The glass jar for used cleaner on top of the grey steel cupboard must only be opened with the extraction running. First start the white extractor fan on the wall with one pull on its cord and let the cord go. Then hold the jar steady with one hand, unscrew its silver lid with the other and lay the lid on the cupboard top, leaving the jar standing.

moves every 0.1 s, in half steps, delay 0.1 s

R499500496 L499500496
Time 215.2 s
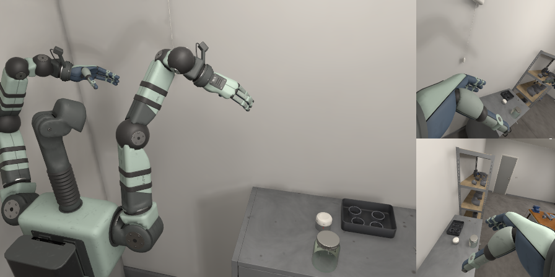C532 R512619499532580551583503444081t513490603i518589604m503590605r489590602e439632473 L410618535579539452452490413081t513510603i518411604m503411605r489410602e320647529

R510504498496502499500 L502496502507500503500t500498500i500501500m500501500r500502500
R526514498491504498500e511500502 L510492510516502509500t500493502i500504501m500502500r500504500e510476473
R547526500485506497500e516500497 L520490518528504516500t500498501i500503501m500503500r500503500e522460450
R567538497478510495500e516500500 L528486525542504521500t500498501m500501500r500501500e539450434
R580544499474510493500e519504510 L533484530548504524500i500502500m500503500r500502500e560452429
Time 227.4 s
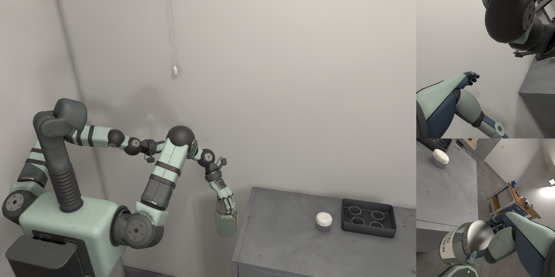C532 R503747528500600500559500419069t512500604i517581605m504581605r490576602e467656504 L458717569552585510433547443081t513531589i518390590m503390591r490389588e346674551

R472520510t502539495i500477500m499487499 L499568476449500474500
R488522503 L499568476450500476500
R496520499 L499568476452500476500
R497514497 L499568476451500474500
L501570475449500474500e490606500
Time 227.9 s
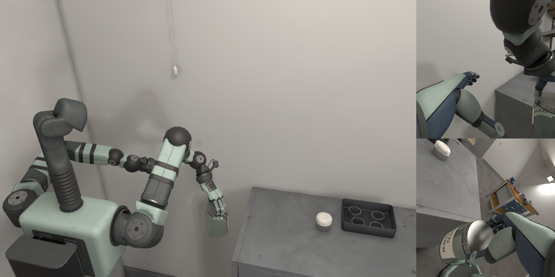C532 R494753532500600500556500417069t513500604i518581605m503581605r490576602e465660508 L458737561571563469443526422081t513531589i518390590m503390591r490389588e340697557

L510572469452500476500t500499501i500501500r500502502e502608491
L529578457456500477500t500497503i500503502m500501501
L555576445466500483500t500499501i500501501r500500501
L579564440482500492500t500497503i500503503m500504504r500503502
L589550439493500495500t500496503i500502501m500502501r500505504
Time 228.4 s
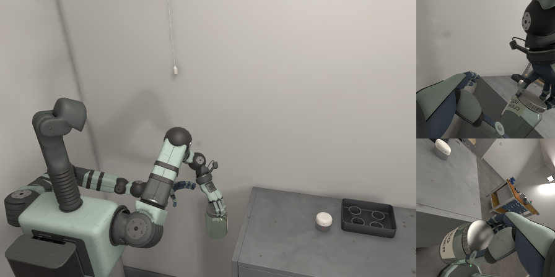C532 R493754532500600500556500417069t513500604i518581605m503581605r490576602e465660508 L466756550580529448445502416081t513529591i518392591m503390591r490391589e345725554

L589540441t500501500i500501501r500502501
L577530448t500499501i500503502m500503502r500503502e580534454
L557520461t500498502i500503503m500504504r500504503
L539512473i500504503
L527506482t500496502i500504503m500505503r500504503
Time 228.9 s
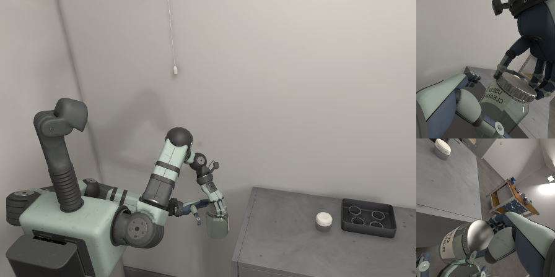C532 R494754532500600500556500417069t513500604i518581605m503581605r490576602e465660508 L488767536581525447445500416081t513527594i518395594m503394595r490395593e368735543

L516504488t500497502i500505504m500505504r500505503
L507502494m500505503r500505503
Lt500498501i500505503m500505503r500504503
L497498497t500497502i500506504m500505504r500504503
L497498497t500497502i500506503m500505503r500504503
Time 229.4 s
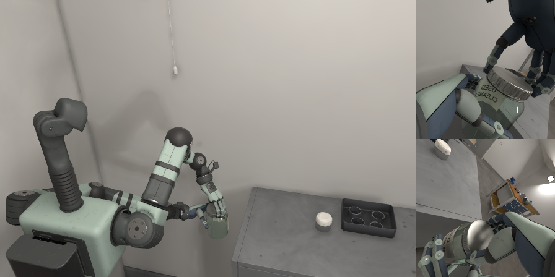C532 R494754532500600500556500417069t513500604i518581605m503581605r490576602e465660508 L493768533581526447445500416081t513522597i518401599m503401600r490402598e373736539

L499498496t500496502i500505503m500505503r500505503
Lt500496502i500506503m500506503r500506503
L499500496t500496502m500505502r500506502
L500500498t500497502i500505502m500505501r500506501
Lt500496502i500504501m500505500r500505500
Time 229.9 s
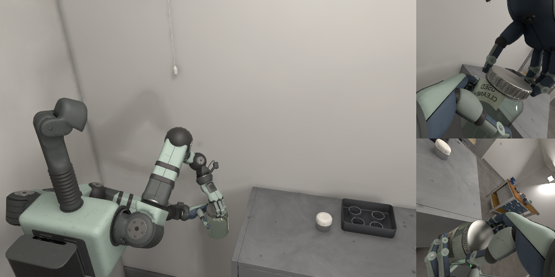C532 R494754532500600500556500417069t513500604i518581605m503581605r490576602e465660508 L493768533581526447445500416081t513517600i518410604m503409605r490410602e373736539

Lt500501499i500503501m500505500r500505500
Lt500502499i500503501m500506500r500505500
Li500505501m500506501r500505500
Li500506500m500506500r500505500
Li500505500m500505500r500505500
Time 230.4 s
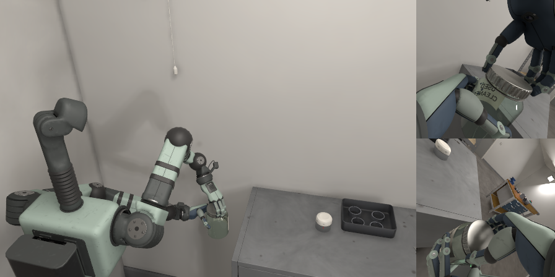C532 R494754532500600500556500417069t513500604i518581605m503581605r490576602e465660508 L494769533581526447445500416081t513517600i517415605m504418605r490418602e373736539

Li500504500m499500500r500505500
Li500505500m500499500r499500500
L498496498t500492503i500504501m500502500r500501500
Lt500478506i500511501m500507500r500503500
Lt500465505i500520500m500512499r500506500
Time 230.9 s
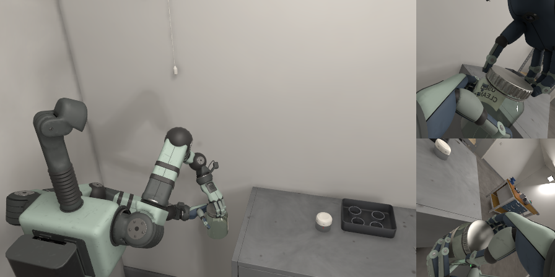C532 R494754532500600500556500417069t513500604i518581605m503581605r490576602e465660508 L494768533581526447445500416081t513518600i517421605m503420605r489421602e374736539

Lt501463503i500524499m500513499r500507501
R494498499500496500500 Lt501465503m500514499r500508501
R492498500500490502500
R488496501500484502500 Li499525500
R486496503500480500500m501487499r499496500 Lr501508500
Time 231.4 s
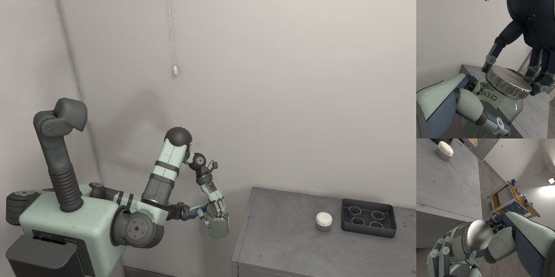C532 R494754532500600500558500419069t513500605i518581605m503581605r490576602e465660508 L494768533581526447445500416081t512513602i518419605m503419605r489419602e373736539

R488498503500476500500
R490498500500476502500t496538494i500475500m501486499r500498500 L499498496
R494498499502478502500t493537494r501500500 Lt500468502i500527499m501516499
R494498499502478502500t489537494i501474500r501501500
R494496499500478502500
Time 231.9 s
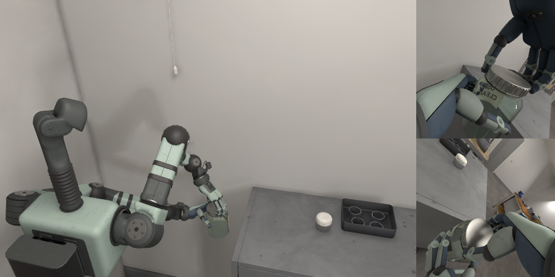C532 R493754533501600499573499432068t522502605i517583605m503581605r489575602e463657507 L493769533582526448446501416081t514513602i517418605m503419605r490419602e373737539

R494496499500478502500t486536494i501473500r501498500
R494498499502478502500t484536494i501473501r501496500 Lt497469502r500509501
R491498498502478502500t482537494m503487500r501497500
R493498497500480502500t480537494m504487500r501499500
R494498499500480502500t479537493
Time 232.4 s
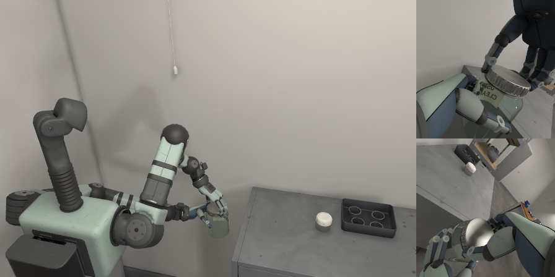C532 R493754533501600500582499443067t523502605i516583605m501581605r490575602e463655506 L493769533582526450448501415081t515512602i517418605m503419605r489419602e373737538

R494498499500478502500t478537492i502472500m504486499r501498500 Lt495470502
R492498500502478502500r501496500
R491498498502480502500
R491498498500480502500t485536493i500473501r501494500
Rt493536494i499475501
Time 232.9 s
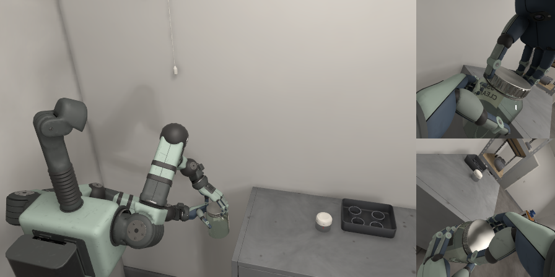C532 R493754533501600500589499455068t508502604i520583605m504583605r490579602e462654504 L493769533582526449447501415081t512513602i518419605m504419605r490419602e373737539

R491496498501494504500t500535495
Rt504535496i497476500r499491501 Lt500471503r501509501
Rt506535496i496476500
R491498498501496504500t506535496
R496498499501476504500t507535496r499492501
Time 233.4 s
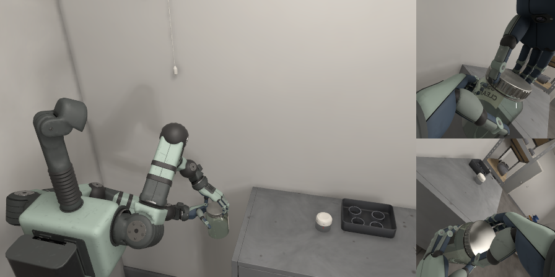C532 R493754533501600500592499460068t503502604i522582605m506584605r491580602e462653504 L493768533581525447445500416081t511513602i518419605m504419605r490419602e373736539

R502498500498450502500 Lt501471503r500508501
R500498498498426502500t506536495i496475500m499484499r500494500
R495496497500408502500 L499496496500500500500
R493498495500400502500t505537495i497476500
R493498495500400502500e582494416
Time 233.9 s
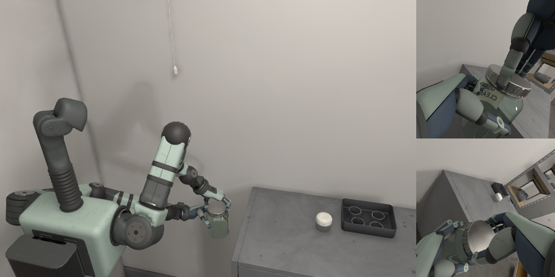C532 R494754533500600499600500504069t509501604i519581605m504582605r490578602e466648496 L493769533581526447446500416081t513513602i517419605m503419605r490419603e373736539

R495498495500406502500t504538495r500494500
R495500495500410502500e576510401 L500496498
R493500495500412502500e543504419 Lt498473503i500527500r501507500
R491496496500412502500e524502441
R493494497500408500500e529514455
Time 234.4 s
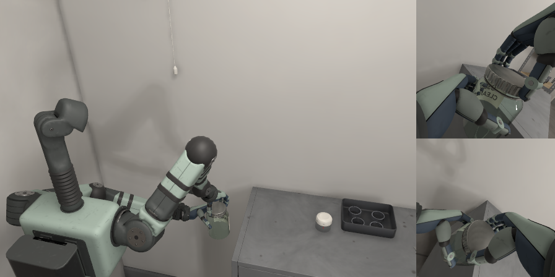C532 R493754532500600500552500585069t512500605i518582605m503582605r489576602e484647471 L494769533581526447446500416081t512513602i517419605m503419605r490419603e373737539

R495496497500404500500
R497498497500400502500
R499498496502398502500
R497498497502398500500
R495496497500398500500 Lt501474503i499527499m500516499
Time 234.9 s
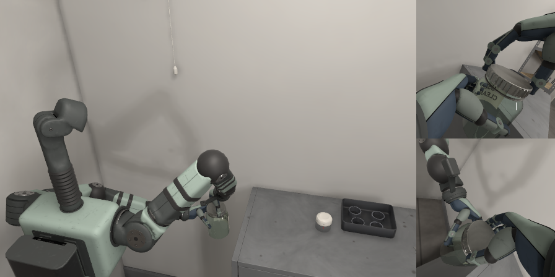C532 R493754531500600499474501596069t512500605i518581605m503581605r489576602e493653463 L493769533581526448446500416081t512513602i518419605m504419605r490419602e373736539

R496496499500398500500
R496496499500400500500i498476500m502487500r501497500
R498498498500400502500
R498498498500398502500
R498498498500398500500
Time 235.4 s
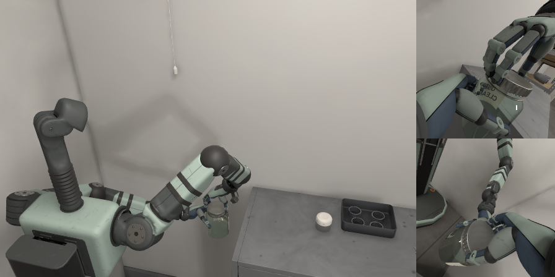C532 R494754531500600500403500524069t513500605i518581605m503581605r489576602e493659479 L493769533581526447446500416081t513514602i518419605m503419605r490419602e373736539

R496498501498400500500
R494498501498400500500
R496498501500400500500
R496498501500400500500t499539495r502497500
R496498501500400498500
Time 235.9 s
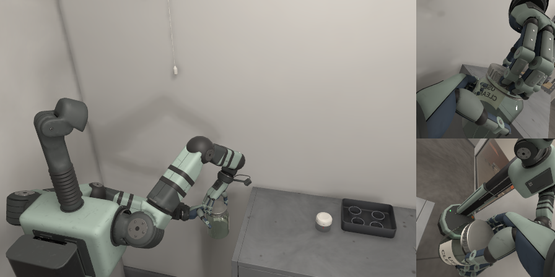C532 R495753532500600500425500434069t514500605i518581605m503581605r489576602e480664502 L494769533581526447446500416081t513514602i517419605m503419605r490420602e373736539

R496498501500410498500
R496498501500430500500r501495500e408540557
R496498499500452502500
R498494498500478500500
R499486496500494500500
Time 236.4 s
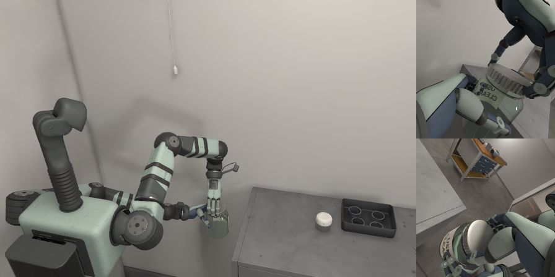C532 R494753532500600500491500400069t512500605i518581605m503581605r490576602e453671520 L493769533581526447446500416081t514513602i517419605m503419605r490420602e373736539

R499478496
R497470497
R495466497
R495470497
R497482497
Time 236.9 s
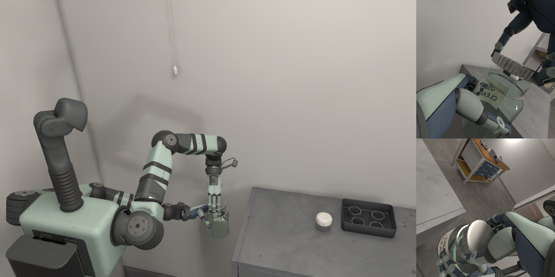C532 R495747532500600500493500400069t512500605i518581605m503581605r490576602e452667518 L494769533581526447445500416081t514513602i517419605m503419605r490420602e374736539

R498494498
Lt497473503i500528499m500515500r501508501
hold
R497498497500508500500
R502498498500528500500
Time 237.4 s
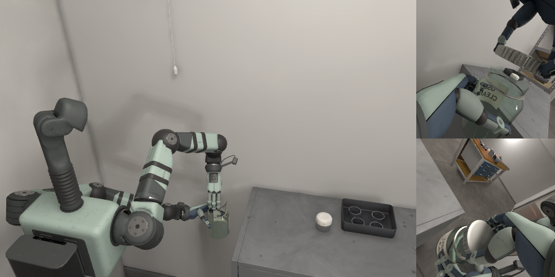C532 R495745533500600500493500400069t512500605i518581605m503581605r490576602e453666517 L494769533581526447445500416081t513513602i517419605m503419606r490420603e374736539

R508498498502552498500 Lr501507500
R514498499502578498500
R515496501500594500500
R513494501500598500500
R511494502502600500500
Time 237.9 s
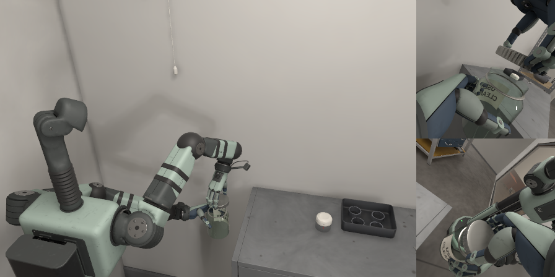C532 R498745533500600500440500420069t512500605i518581605m503581605r490576602e478664503 L494769533581526447445500416081t513513602i517419605m503419606r490420602e374736539

R511494504502600500500
R515496503500600500500t502538495i497476500
R526498505500600500500
R536500506500598500500
R541500509500598498500
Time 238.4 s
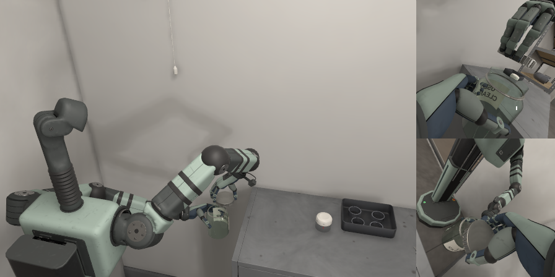C532 R504744535500600500400500505069t513500605i518581605m503581605r489576602e494663483 L493769533581526447445500416081t513513602i517419605m503419606r490420602e373736539

R543500509502600498500
R541500509502600498500
R541500509500600500500e507494449
R543502511500600500500e505496458
R543516511502598498500
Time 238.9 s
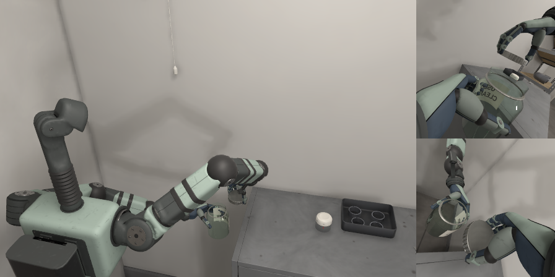C532 R516745538499600499447500585069t513500605i517581605m503581605r489576602e498660466 L494769533581526447445500416081t513513602i517419605m503419606r490420602e373736539

R543542511502598498500
R543564511500600498500
R543574511500600498500
R543576511500598498500
R541576511500596498500
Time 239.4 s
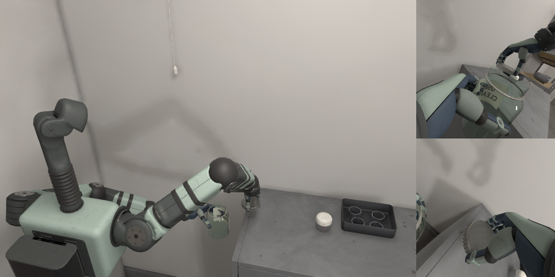C532 R530758541499600500540501592069t513500605i517581605m503581605r489576602e499663468 L494769533581526447445500416081t513513602i517419605m503419606r490420602e373736539

R533574511502580498500
R518568506502548500500
R504558501500520500500
R500544498
R496532499500502500500
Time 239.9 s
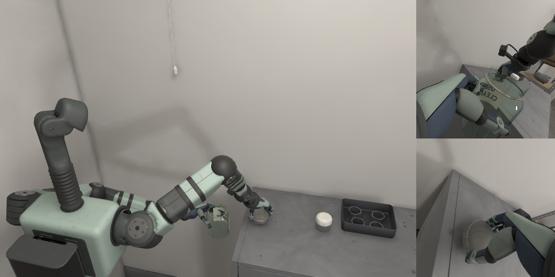C532 R538778543500600500585500553069t513500605i517581605m503581605r489576602e499675487 L494769533581526447445500416081t513513602i517419605m503419606r490420602e373736539

R496524499
R496518499t500524499i498485501m502492500r501497500
R496508499t500504500i500498500m500499500r500499500
R496508499500498500500t499500500i500501500m500501500r500501500
Rt500499500r500501500
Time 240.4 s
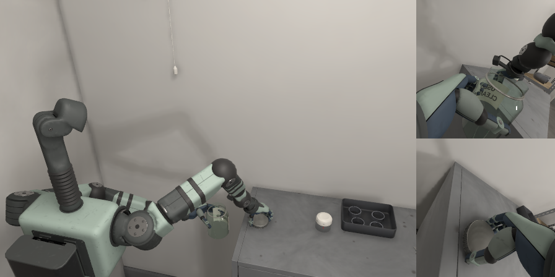C532 R538783543500600500585499552070t513499604i517582605m503581605r489576602e499679490 L493768533581526447445500416081t513513602i517419605m503419606r490420602e373736539

Ri500501501m500502501r500502500
Rt500501501r500502500
Rt500498501i500503500m501506501r500505500
Ri500503499m501508501
Rt500498500i500503499m501509501
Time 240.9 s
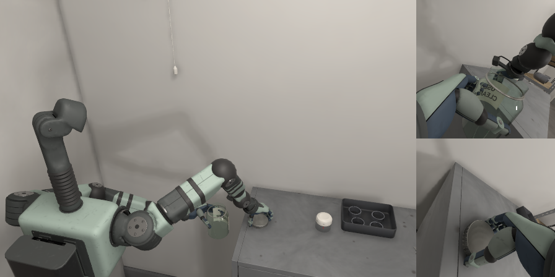C532 R538783543501600501585499553075t513495604i518584606m502581605r489579602e499679490 L493768533581526447445500416081t513513602i517419605m503419606r490420602e373736539

Rm501509501
R497506497t500497499i500504499m501510500r500504500
R497502497t500495498i500505498m501510499r500506500
R498490498t500496499m501509499r500506500e505500493 Lm501515499r500507501
R498464498498500502500i500501500m501505499r500505500
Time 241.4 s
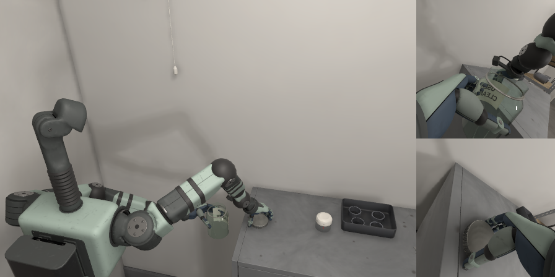C532 R538783543501600501585499553081t513491604i518588605m503592605r489585602e499679490 L493769533581526447445500416081t513513602i517419605m503419606r490420602e374736539

R493432495502508502500m500497500
R483402489507526503500t500501500m499494500
R475384487511544504500
R468382487515560505500 Lr501506500
R455394483517566504500
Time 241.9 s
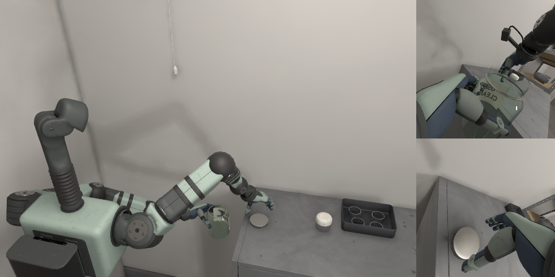C532 R535764542499600506593499536081t513490603i518589604m503591605r489590602e496666483 L494768533581526447445500416081t513513602i517419605m503419606r489420603e373736539

R429420475517564502500
R404446466516560500500
R389466461514552497500
R385478462512546497500
R390484465512542497500e427470541
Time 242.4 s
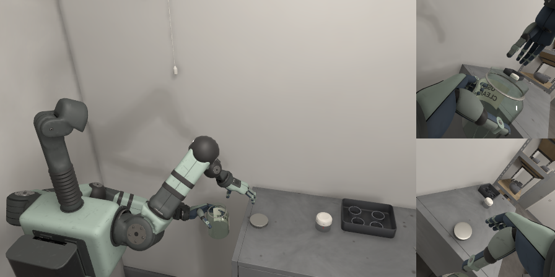C532 R515744535505597522598499480081t513490603i518589604m503590605r489590602e484652484 L494769533581526447445500416081t513513602i517419605m503419606r490419603e373736539

R405488468509538496500e426472537
R425490474506530499500e441482528
R447494481504520499500e457486518
R473498490502510500500e476494511
hold
